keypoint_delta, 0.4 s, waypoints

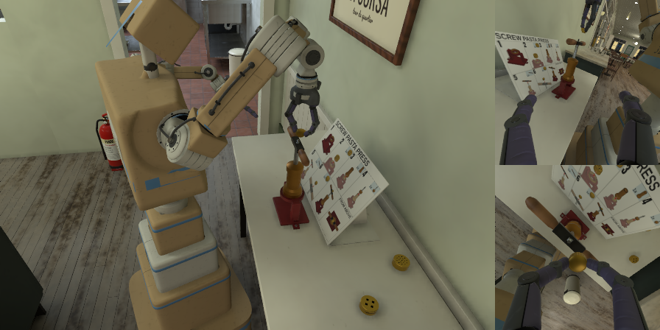R 167 508 854, 0 100 -1, 77 -1 -64, 23, tips 0 -20 145, 0 20 146. L -26 630 1192, 44 18 -88, -82 -33 -47, 126, tips 0 75 146, 0 -74 147. Base. Camera 886, 0 60 80, 100 0 0

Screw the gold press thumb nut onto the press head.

R501520527504500481492501521t500521490i500468484 L500500500500500499500500499 B500500500
